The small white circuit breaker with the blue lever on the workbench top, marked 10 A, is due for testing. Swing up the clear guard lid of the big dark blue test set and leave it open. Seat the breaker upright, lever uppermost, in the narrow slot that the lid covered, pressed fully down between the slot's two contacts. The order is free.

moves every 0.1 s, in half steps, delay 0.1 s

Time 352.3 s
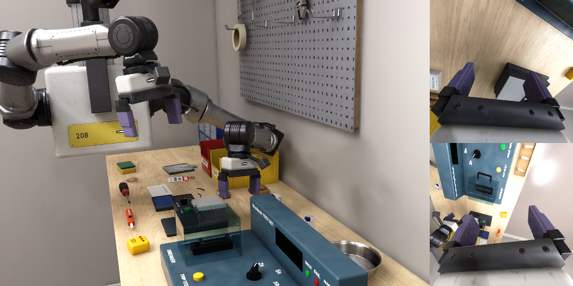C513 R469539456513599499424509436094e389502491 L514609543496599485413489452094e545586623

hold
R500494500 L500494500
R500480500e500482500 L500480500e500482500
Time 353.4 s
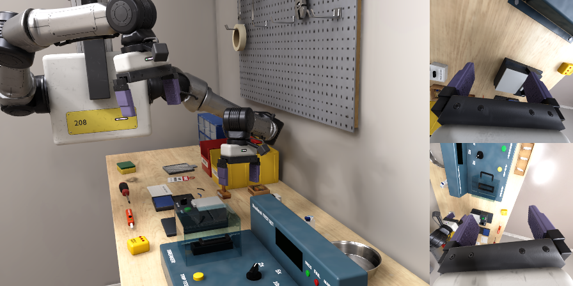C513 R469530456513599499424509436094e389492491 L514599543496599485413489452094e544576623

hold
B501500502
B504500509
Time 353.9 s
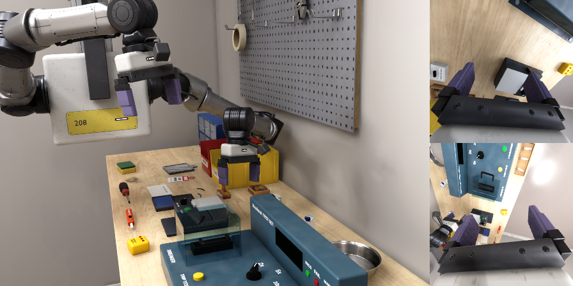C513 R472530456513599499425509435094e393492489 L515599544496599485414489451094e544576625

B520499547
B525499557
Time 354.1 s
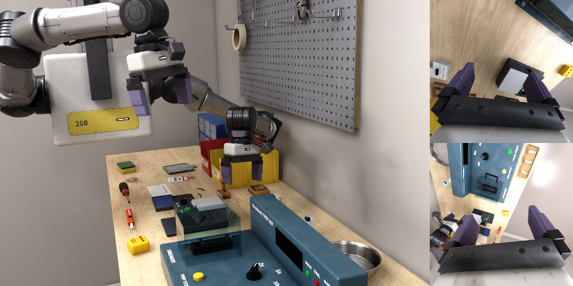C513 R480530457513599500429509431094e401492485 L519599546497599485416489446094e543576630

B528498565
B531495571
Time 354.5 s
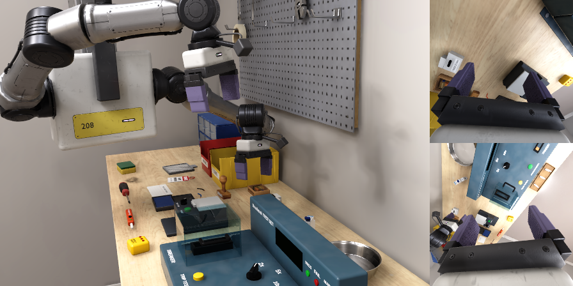C513 R508529462513599502444509418094e426492473 L528599557500599485429489431094e535576644

B533491578
B531489575
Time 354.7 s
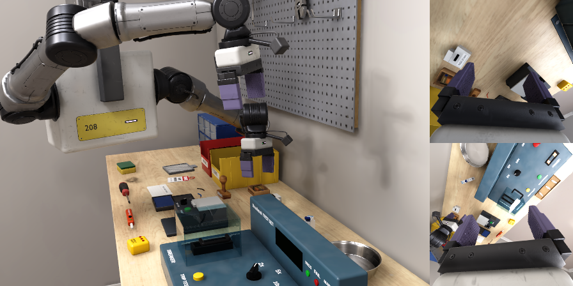C513 R523529466513599504454509412094e440492468 L532599563502599484437489423094e528576651

B528487570
B524487563
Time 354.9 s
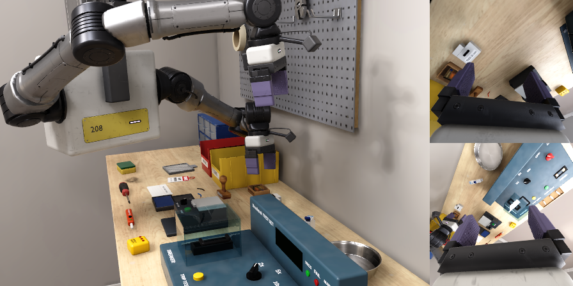C513 R536529473512599505464509407094e452492465 L534599570503599485446489417094e520576656

B520489554
B516491544
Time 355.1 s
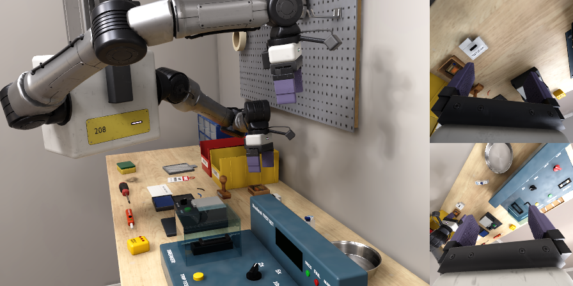C513 R545529478511599506472509404094e461492463 L534599575505599485454489412094e513576660

B511492532
B506495519
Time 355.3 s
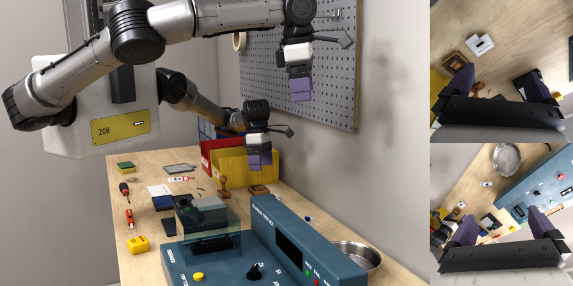C513 R551529483511599507478509403094e467492463 L534599579506599486459489409094e509576661

hold
hold
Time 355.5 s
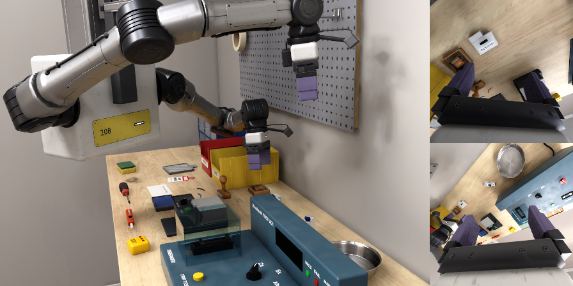C513 R552530485511599507480509402094e468492463 L534599580506599486461489408094e508576662

hold
hold
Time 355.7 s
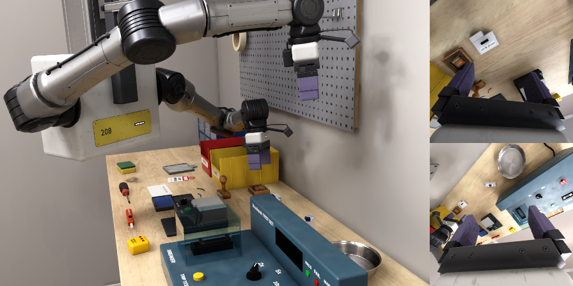C513 R552529485511599507480509402094e468492463 L534599581506599486461489408094e508576662

hold
hold
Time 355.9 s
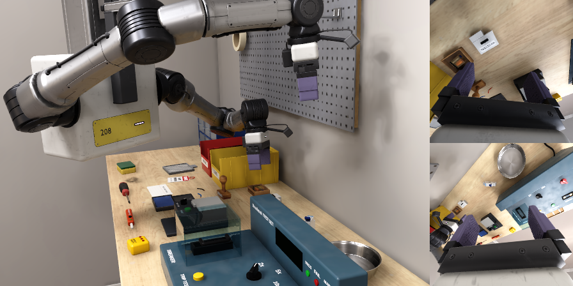C513 R552529485511599507480509402094e468492463 L534599580506599486461489409094e508576662

hold
R490514492504496502460
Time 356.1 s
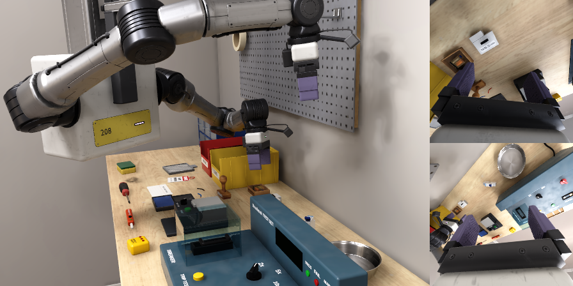C513 R552529485511599507480509402094e468492463 L534599580506599486461489408094e508576662

R478530484510490504460
R464550472518484506460
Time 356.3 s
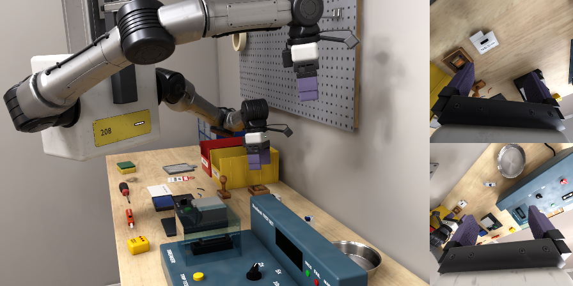C513 R551531484510599509482511402094e467494459 L534599580506599486461489408094e508576662

R452562467522482504500
R444570465524480504500
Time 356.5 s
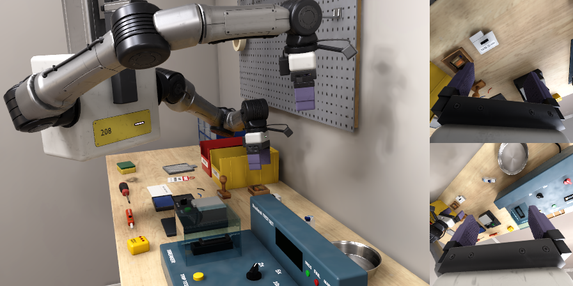C513 R547537481507598517488518402091e463498450 L534599580506599486461489408094e508576662

R440572465524480502460
R440572467524482498460
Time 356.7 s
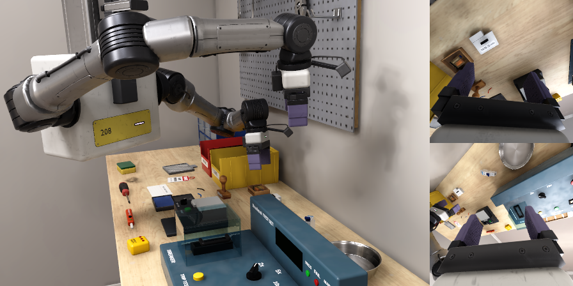C513 R541545477505597526495526404073e458503441 L534599580506599486461489408094e508576662

R438570467524484496460
R438570467522486494460
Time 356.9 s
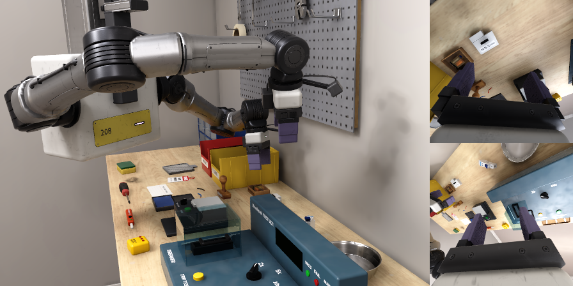C513 R534552473505594534501534406055e452509432 L534599580506599486461489408094e508576662

R438570467520488490468
R438570467518492488500
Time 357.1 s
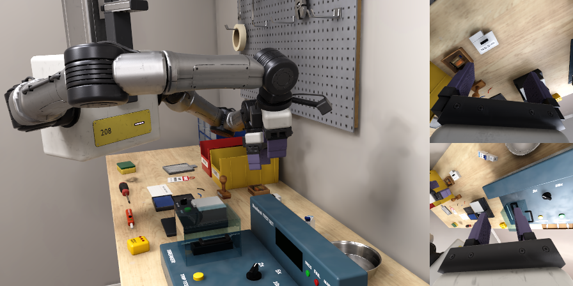C513 R527560470505591542507541409037e445515425 L534599580506599486461489408094e508576662

R438570467514494488500e427550447
R438570467510494488500e427544455
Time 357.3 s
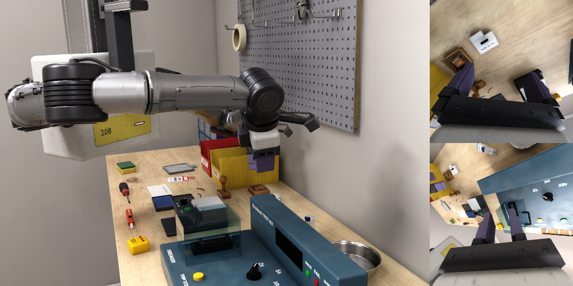C513 R521567466508588547511546412019e437521419 L534599580506599486461489408094e508576662

R438570469508494486500e423546459
R436572469506496486500e422548463
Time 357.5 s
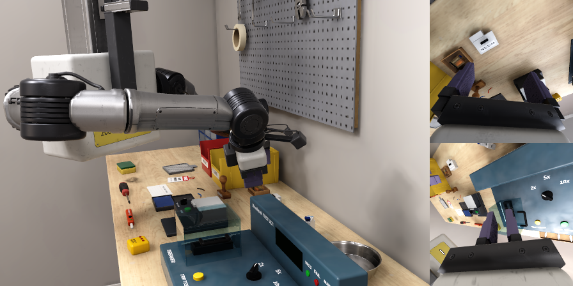C513 R514575463511586550516548414019e429526415 L534599580506599486461489408094e508576662

R436572469504498486500e424540469
R440570473500500486500
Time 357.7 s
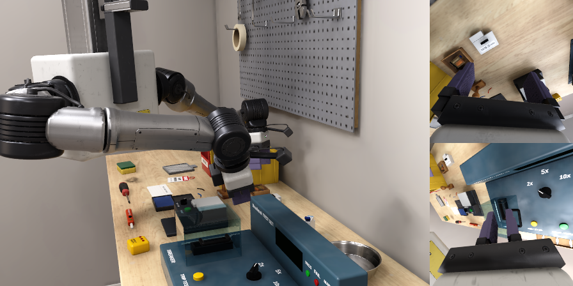C513 R507582459515584552519549415019e421530411 L534599580506599486461489408094e508576662

R444566477498500488500
R458548485496500490500
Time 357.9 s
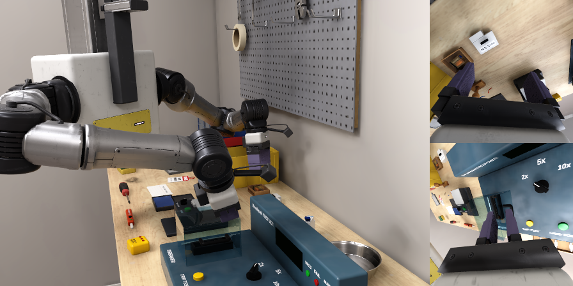C513 R501590457520583552522548415019e414534409 L534599580506599486461489408094e508576662

R470534488496500494500
R486516494
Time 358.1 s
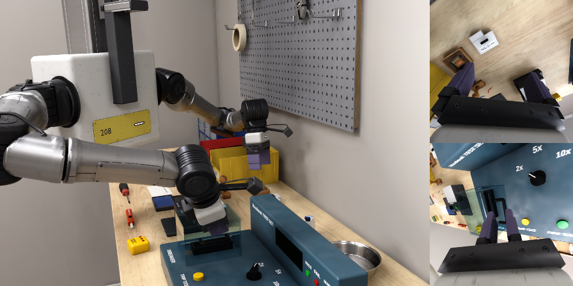C513 R497595455523583551524546414019e410535408 L534599580506599486461489408094e508576662

hold
hold
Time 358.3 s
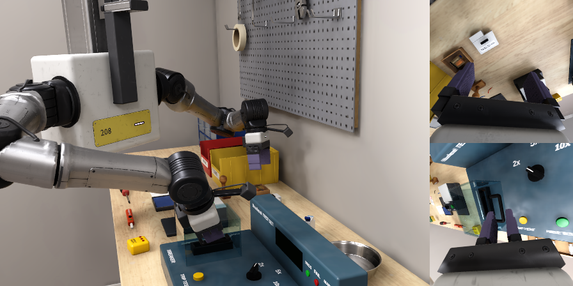C513 R496596455523583550524545414019e410536408 L534599580506599486461489408094e508576662

R504514510
R506528520500500498500
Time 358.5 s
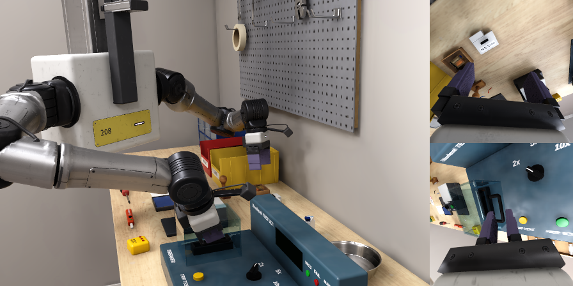C513 R496596455523583550524545414019e410536408 L534599580506599486461489408094e508576662

R508534522
R508530518
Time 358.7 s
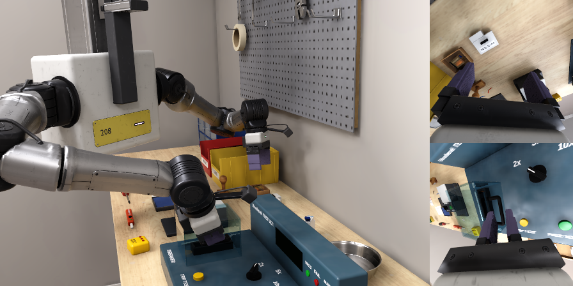C513 R497600457524583550524545414019e412538409 L534599580506599486461489408094e508576662

R506524514
R504518512
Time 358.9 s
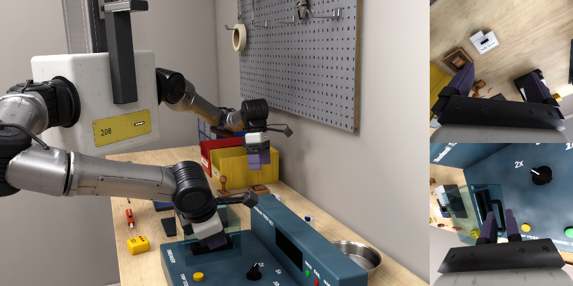C513 R497603459524583550524545414019e414539410 L534599580506599486461489408094e508576662

R502510506
hold
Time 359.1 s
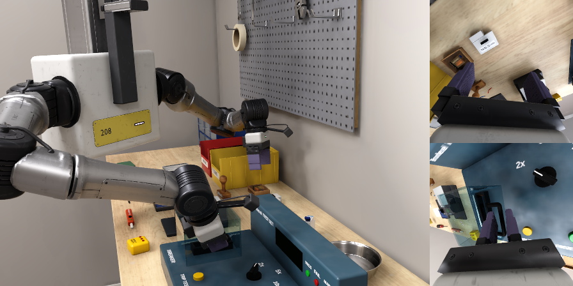C513 R498604460524583550524545414019e414540410 L534599580506599486461489408094e508576662

R500500500500500500481
hold
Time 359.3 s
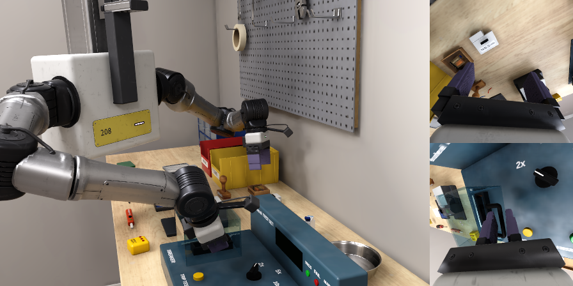C513 R498604460524583550524545414019e414540410 L534599580506599486461489408094e508576662

hold
hold
hold
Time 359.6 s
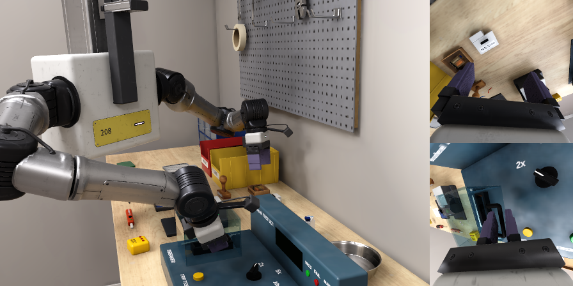C513 R498604460524583550524545414008e414540410 L534599580506599486461489408094e508576662

hold
R500498500
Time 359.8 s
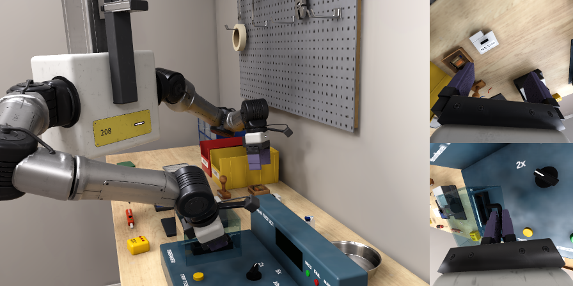C513 R498604460524583550524545414007e414540410 L534599580506599486461489408094e508576662

R498486506
R496472514
R494456526500500500500
